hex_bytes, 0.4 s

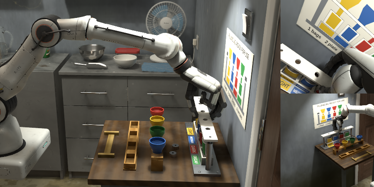R 238 555 1257, 3 100 -3, 100 -3 -6, 37, tips 21 38 176, 34 97 177, 10 97 177, -14 61 79, -31 60 72. Base. Camera 694, 0 35 94, 100 -1 0

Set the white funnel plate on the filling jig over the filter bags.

7FB80181A800800800D54800800800800800800800800800800800800800800800800800800
